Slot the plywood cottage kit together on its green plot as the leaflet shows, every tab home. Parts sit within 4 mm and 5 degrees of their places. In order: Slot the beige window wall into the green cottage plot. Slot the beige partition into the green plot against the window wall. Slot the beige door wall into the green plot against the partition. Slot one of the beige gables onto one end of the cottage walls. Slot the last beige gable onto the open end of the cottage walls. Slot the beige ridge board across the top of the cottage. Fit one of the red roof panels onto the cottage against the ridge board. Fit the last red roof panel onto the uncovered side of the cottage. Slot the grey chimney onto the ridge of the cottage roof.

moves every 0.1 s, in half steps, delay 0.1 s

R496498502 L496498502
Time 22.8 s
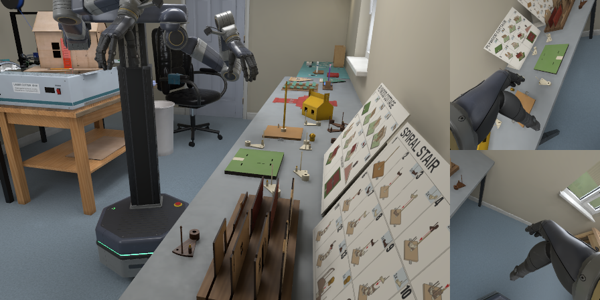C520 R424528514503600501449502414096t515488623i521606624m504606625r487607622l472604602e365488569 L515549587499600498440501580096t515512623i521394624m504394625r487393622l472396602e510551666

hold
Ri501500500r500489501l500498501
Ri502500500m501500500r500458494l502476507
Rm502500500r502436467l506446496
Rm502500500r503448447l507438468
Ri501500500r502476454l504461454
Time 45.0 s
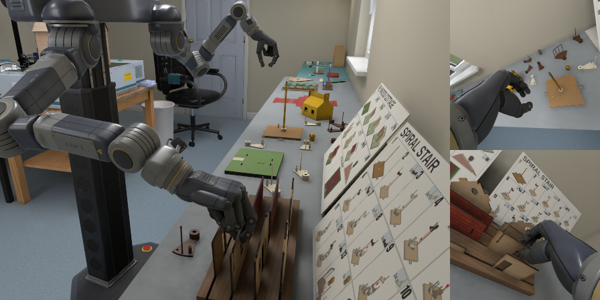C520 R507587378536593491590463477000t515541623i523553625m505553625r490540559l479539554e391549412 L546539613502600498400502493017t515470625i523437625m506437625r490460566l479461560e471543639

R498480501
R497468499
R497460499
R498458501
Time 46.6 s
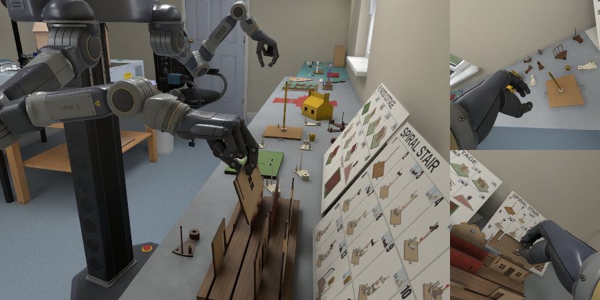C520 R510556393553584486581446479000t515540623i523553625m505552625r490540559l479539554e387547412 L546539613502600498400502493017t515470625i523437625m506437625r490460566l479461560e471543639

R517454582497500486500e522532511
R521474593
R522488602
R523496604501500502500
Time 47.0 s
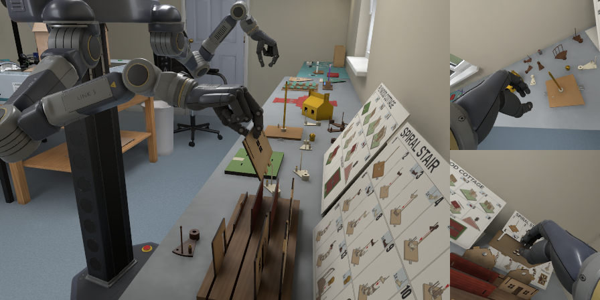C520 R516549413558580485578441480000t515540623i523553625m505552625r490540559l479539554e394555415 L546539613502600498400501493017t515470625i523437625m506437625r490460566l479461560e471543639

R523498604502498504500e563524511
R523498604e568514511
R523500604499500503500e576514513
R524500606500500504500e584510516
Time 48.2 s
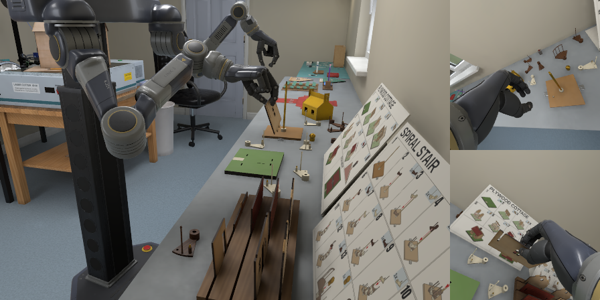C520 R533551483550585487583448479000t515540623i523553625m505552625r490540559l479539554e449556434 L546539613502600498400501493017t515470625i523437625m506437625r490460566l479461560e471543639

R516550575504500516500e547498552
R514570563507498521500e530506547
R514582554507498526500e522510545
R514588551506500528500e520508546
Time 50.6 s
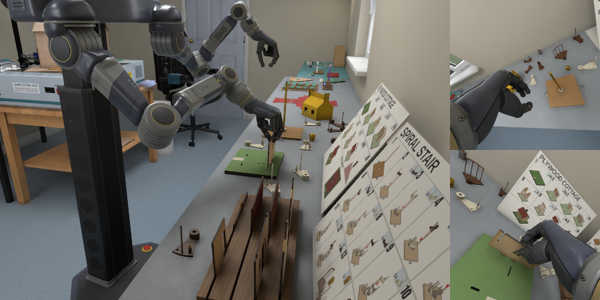C520 R539586507519598495595480476000t515540623i523553625m505552625r490540559l479539554e459560453 L546539613502600498400501493017t515470625i523437625m506437625r490460566l479461560e471543639

R497506499
R497506499
R499506498
hold
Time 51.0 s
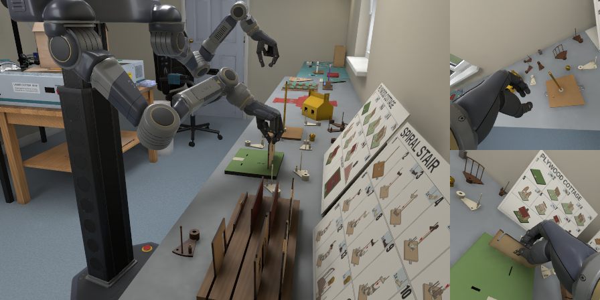C520 R539587507520598495595480476000t515540623i523553625m505552624r490540559l479539554e459561453 L546539613502600498400501493017t515470625i523437625m506437625r490460566l479461560e471543639

hold
hold
R497492499
R497484499
R497484499
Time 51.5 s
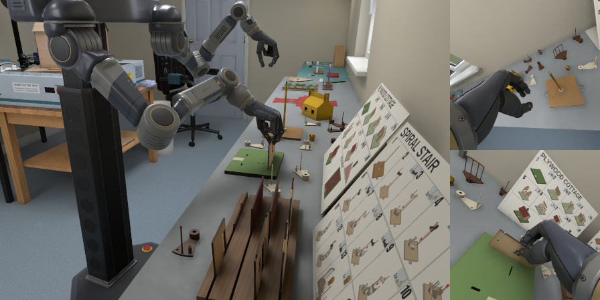C520 R539587507519598495595480476000t515540623i523553625m505552624r490540559l479539554e459560453 L546539613502600498400501493017t515470625i523437625m506437625r490460566l479461560e471543639

hold
hold
hold
R499492498502500504500
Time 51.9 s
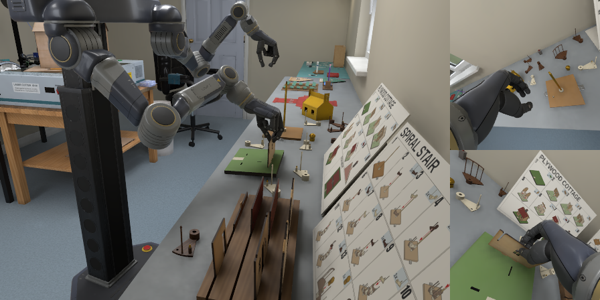C520 R539585507519598495595480476000t515540623i523553625m505552624r490540559l479539554e459560453 L546539613502600498400501493017t515470625i523437625m506437625r490460566l479461560e471543639

R501490497503500505500
R500492500
hold
hold
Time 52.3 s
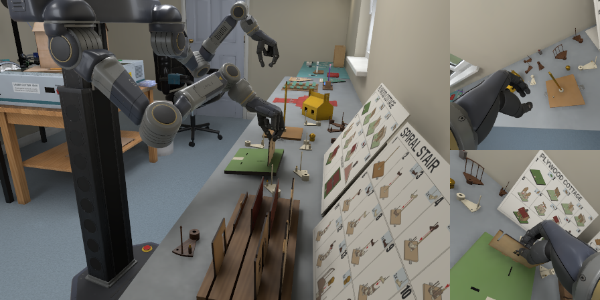C520 R539584507517598496595483476000t515540623i523553625m505552624r490540559l479539554e460559454 L546539613502600498400501493017t515470625i523437625m506437625r490460566l479461560e471543639

R496496497
hold
R496498497
R496500497502500499500
R496502497
R496502497
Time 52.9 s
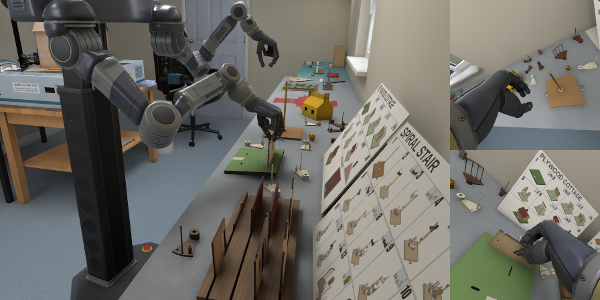C520 R539585507517598497595483476000t515540623i523553625m505552624r490540559l479539554e459560453 L546539613502600498400501493017t515470625i523437625m506437625r490460566l479461560e471543639

R497504499
R498504501
R496504502
R496504500
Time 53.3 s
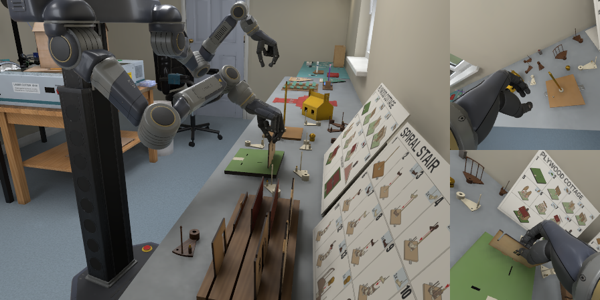C520 R539586507517598497595483476000t515540623i523553625m505552624r490540559l479539554e459560453 L546539613502600498400501493017t515470625i523437625m506437625r490460566l479461560e471543639

hold
hold
hold
R499504498e503494496
R497512499
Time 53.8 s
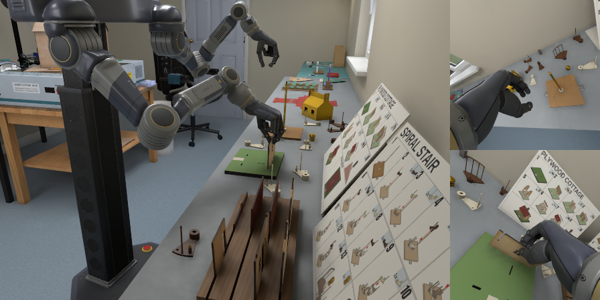C520 R539587507517598497595482476000t515540623i523553625m505552624r490540559l479539554e459560453 L546539613502600498400501493017t515470625i523437625m506437625r490460566l479461560e471543639

R496516500501500502500
R497518499
R497514499
hold
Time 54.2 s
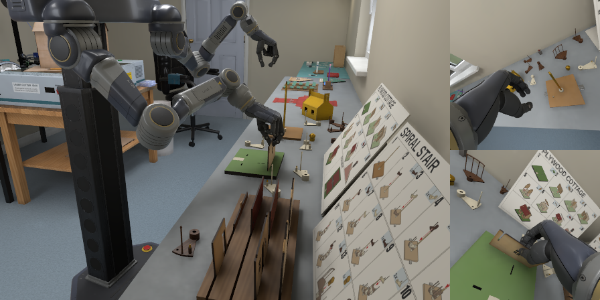C520 R539589507518598498595482476000t515540623i523553625m505552624r490540559l479539554e458561453 L546539613502600498400502493017t515470625i523437625m506437625r490460566l479461560e471543639

hold
R497508499t503523490i497488495m500488494l500499500
R497506499t501508497i499496498m500496498l500499500
R496504500t500499500i500501500m500501500l500501500
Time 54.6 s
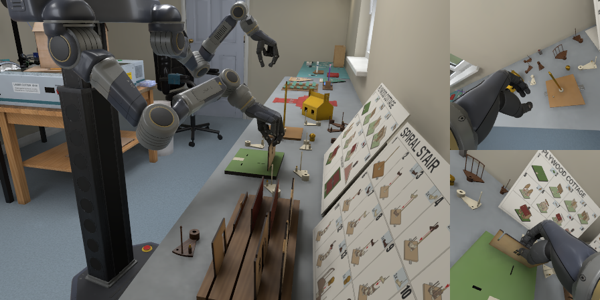C520 R540589507517598498595483476000t515540623i523553625m506552625r490540559l479538554e458560453 L546539613502600498400501493017t515470625i523437625m506437625r490460566l479461560e471543639

R496502500t500498500i501502500m499502500l500501500
Rt500497500i500503500m499503500
R496500500t500496500i500504500m500504500
Rt500493500i500507500m501508500r500500503l500500502
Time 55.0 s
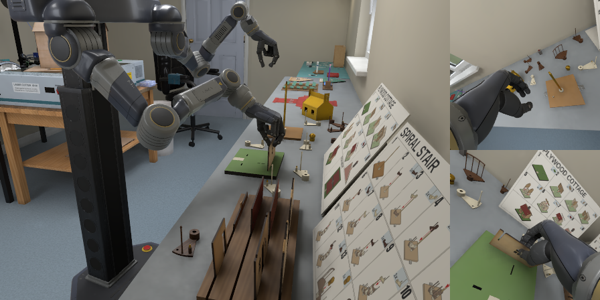C520 R539589507517599497596483476004t515537623i523556625m505556625r490540559l479539554e458561453 L546539613502600498400501493017t515470625i523437625m506437625r490460566l479461560e471543639

R497494499r500500504l500500503
R497488499t500496501r500499504l500500503
R496476497i500502501m501502501r500500502l500501503
R495462491499500498500r500500502l501500502
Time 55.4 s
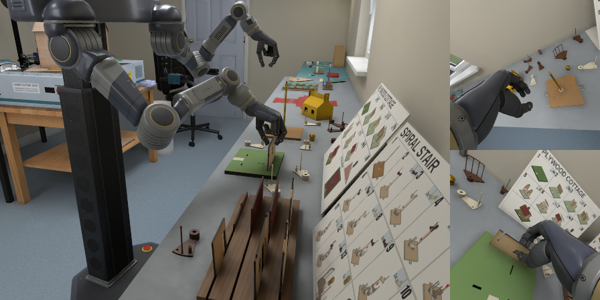C520 R539586507517599497596483476017t515531624i523562625m506563625r490540563l478539557e459560453 L546539613502600498400501493017t515470625i523437625m506437625r490460566l479461560e471543639

R492452481499500494500i500501500r500500502
R484458459498500492500r500500502l500500501
R476472431499500494500r500500502l500500501e468506449
R470486412499500494500e449514439
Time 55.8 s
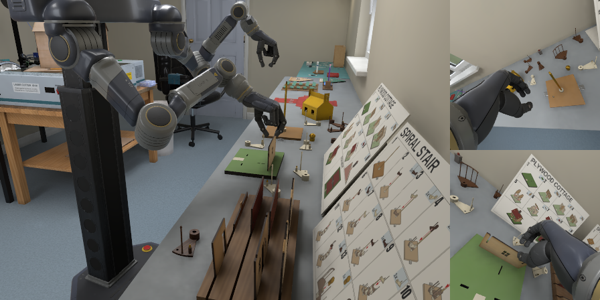C520 R536578498521598496595478476017t515531625i523563625m507563626r490540565l479539559e455560446 L546539613502600498400501493017t515470625i523437625m506437625r490460566l479461560e471543639

R467496402e433522441
R466500400498500496500e426522445
R464500401497500495500e420520450
R465500398499500494500e417520457
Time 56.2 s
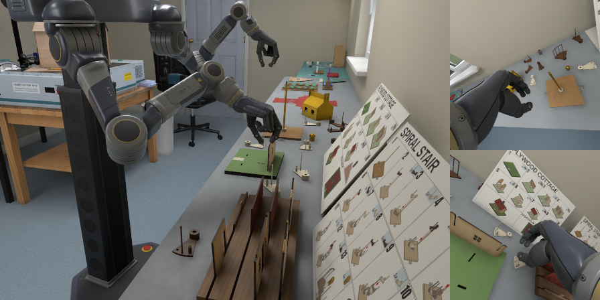C520 R529577476525597495594474476017t515531625i523563625m507563626r490540566l479539559e439565434 L546539613502600498400501493017t515470625i523437625m506437625r490460566l479461560e471543639

R465500398500500496500e416516464
R465500398498500496500e416512471
R467500397498500496500e417508477
R467500397500500496500e419504481
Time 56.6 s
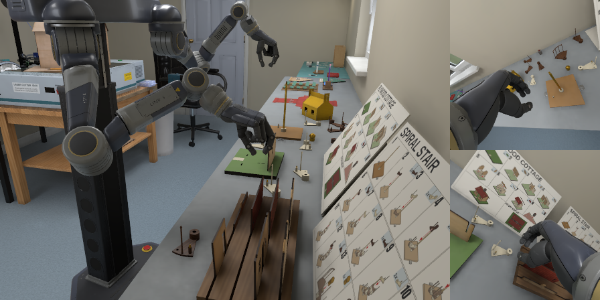C520 R522578454529596494593471477017t515531625i523563625m507563626r490540566l479539559e419568427 L546539613502600498400501493017t515470625i523437625m506437625r490460566l479461560e471543639

R465498398499500494500e422500483
R465498398e427496487
R465500398498502496500e434490488
R467500397497502495500e437486489
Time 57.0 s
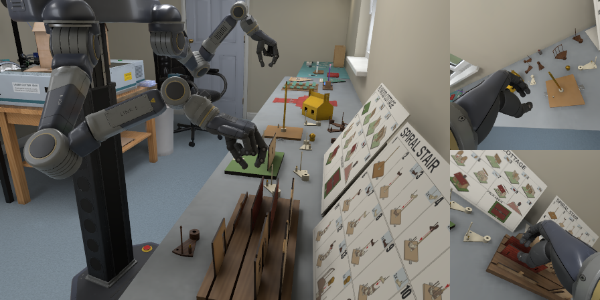C520 R514577431532594493592467477017t515531625i523563625m507563626r490540566l479539559e402567424 L546539613502600498400501493017t515470625i523437625m506437625r490460566l479461560e471543639

R467500397499500494500e441482489
R465500398500500496500e448478488
R465500398498500496500e454476486
R466500400498500496500e460474485
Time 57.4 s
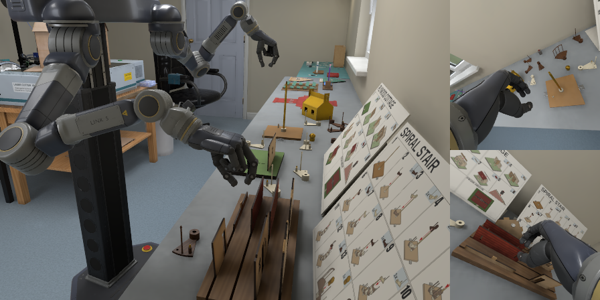C520 R507578409536593492590464477017t515531625i523563625m507563626r490540566l479539559e390562422 L546539613502600498400501493017t515470625i523437625m506437625r490460566l479461560e471543639

R466500400499500494500e466472487
R466498400499500494500
R468500404499500494500
R473506421499500494500
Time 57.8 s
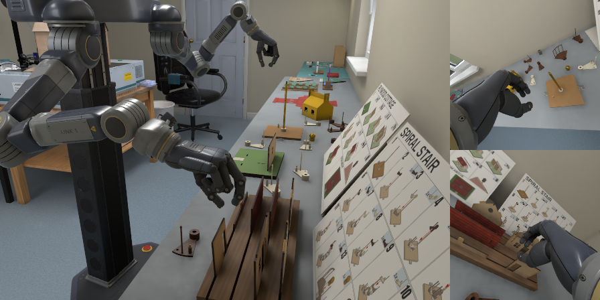C520 R500578386539591491589460477017t515531625i523563625m507563626r490540566l479539559e384557419 L546539613502600498400502493017t515470625i523437625m506437625r490460566l479461560e471543639

R480510443496500493500
R486512466497500495500
R493514488498500496500
R496508497
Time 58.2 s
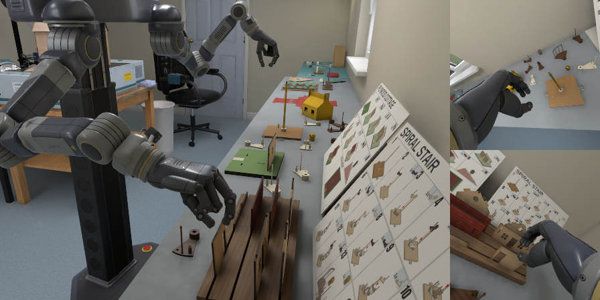C520 R497581378543590490587456478017t515531625i523563625m507563626r490540566l479539559e384559421 L546539613502600498400502493017t515470625i523437625m506437625r490460566l479461560e471543639

hold
hold
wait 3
R499498503
hold
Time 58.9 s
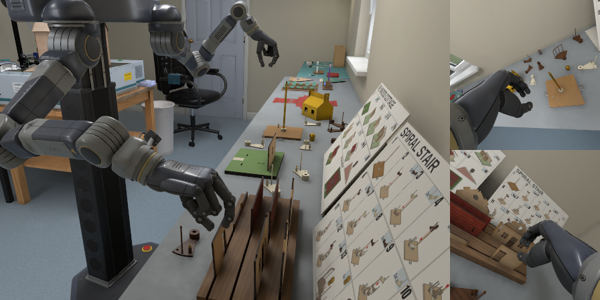C520 R497581378543590490587456478017t515531625i523563625m507563626r490540566l479539559e383559421 L546539613502600498400502493017t515470625i523437625m506437625r490460566l479461560e471543639

R499500503
hold
hold
R497506499
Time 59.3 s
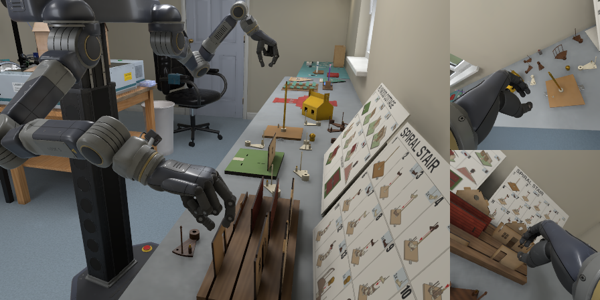C520 R497581378543590490587456478017t515531625i523563625m507563626r490540566l479539559e383559421 L546539613502600498400502493017t515470625i523437625m506437625r490460566l479461560e471543639

R497514499e499502503
R498522501502502499500e500506504
R498528501e502512508
R498528501e503512510
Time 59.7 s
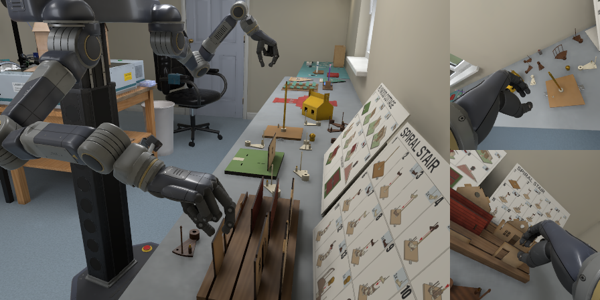C520 R497586378543590490587455477017t515531625i523563625m507563626r490540566l479539559e384561422 L546539613502600498400502493017t515470625i523437625m506437625r490460566l479461560e471543639

R498520501
R498510501
hold
hold
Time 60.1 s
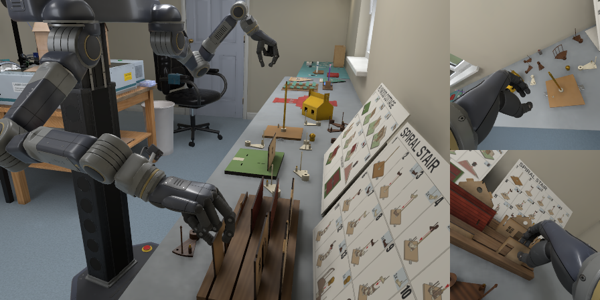C520 R497589378543590490587455477017t515531625i523563625m507563626r490540566l479539559e384562424 L546539613502600498400501493017t515470625i523437625m506437625r490460566l479461560e471543639

hold
hold
hold
R499498498
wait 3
Rt500506500i500496500m500494500
hold
Ri500496500m500494500
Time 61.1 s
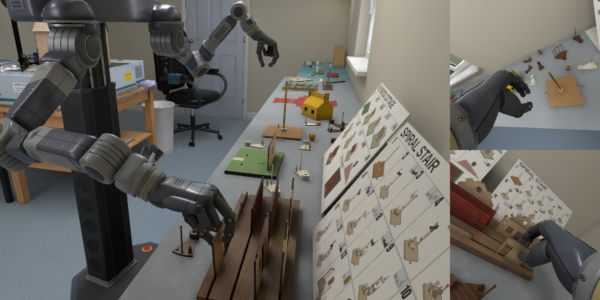C520 R497589378543590490587455477010t515535625i523561625m507559626r490540566l479539559e384562423 L546539613502600498400502493017t515470625i523437625m506437625r490460566l479461560e471543639

Rt500505500i500496500m500494500
Rt500505500i500496500m500494500
Rt500505500i500496500m500494500
Rt500500499i500495500m500499499
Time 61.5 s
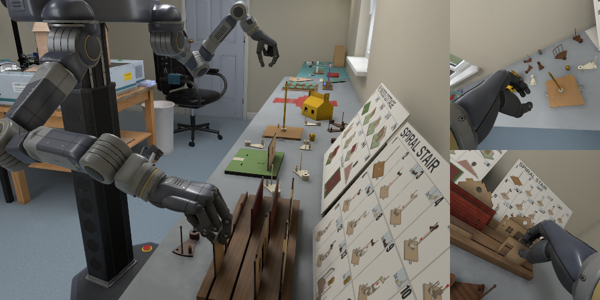C520 R497589378543590490587455477002t515538625i523556625m507554627r490540566l479539559e384562423 L546539613502600498400502493017t515470625i523437625m506437625r490460566l479461560e471543639

Ri500495500
Rt500500499
Rt501517495i499496498m499491497r500501499l500500499
Rt503530488i497491495m498485493r500500497l501500497
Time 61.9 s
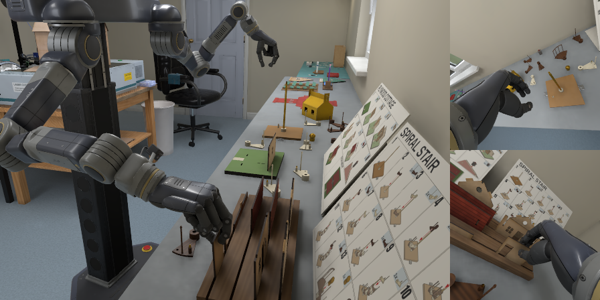C520 R497589378543590490587456477001t515538624i524553626m507553625r490540566l479539559e384562423 L546539613502600498400501493017t515470625i523437625m506437625r490460566l479461560e471543639

Rt505538481i496486492m498481490
Rt505535482i496484492m499481488r500500497
Rm501480488r500500497l501500497
Rt506533483i499483492
